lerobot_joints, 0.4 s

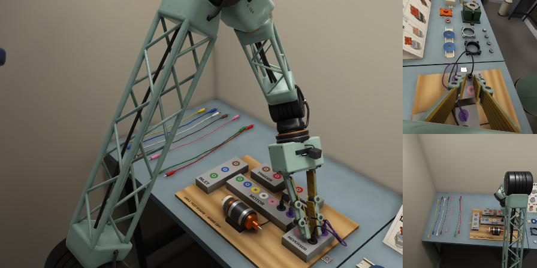R joints 87 30 121 -39 52 138, -106 -558 75, -51 21 -83, 26 96 9, 24. Torso joints 28. Camera -551 133 897, 67 -51 -55, -62 -78 -4
{"j1.pos": 86.6, "j2.pos": 30.0, "j3.pos": 121.0, "j4.pos": -38.9, "j5.pos": 52.5, "j6.pos": 137.6, "grip.pos": 13, "t1.pos": 27.7}

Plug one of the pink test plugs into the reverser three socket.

{"j1.pos": 83.6, "j2.pos": 27.7, "j3.pos": 121.0, "j4.pos": -39.0, "j5.pos": 53.3, "j6.pos": 137.6, "grip.pos": 13, "t1.pos": 27.7}
